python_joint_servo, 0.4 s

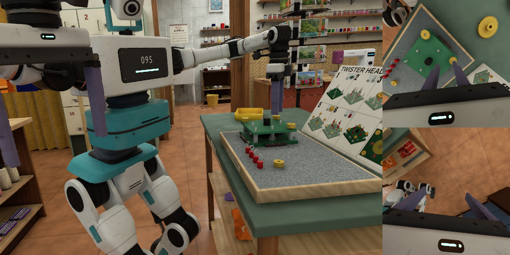R joints -3 109 24 117 -64 99 -147, 330 -386 219, 0 0 -100, 0 -100 0, 128. L joints 104 62 -95 101 -82 95 -140, 454 332 128, 0 -1 -100, -2 100 -1, 42. Torso joints 272. Base. Camera 707 -564 333, -56 78 -28, 82 57 -6
right.servo_j([-0.049, 1.894, 0.411, 2.037, -1.115, 1.726, -2.563])
right.gripper.move(0.128)
left.servo_j([1.811, 1.083, -1.659, 1.764, -1.435, 1.665, -2.440])
left.gripper.move(0.042)
torso.move(0.272)
base.move(0.000, 0.000, 0.000)

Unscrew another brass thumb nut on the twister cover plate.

right.servo_j([-0.049, 1.896, 0.411, 2.037, -1.116, 1.726, -2.562])
left.servo_j([1.805, 1.138, -1.648, 1.763, -1.447, 1.689, -2.701])
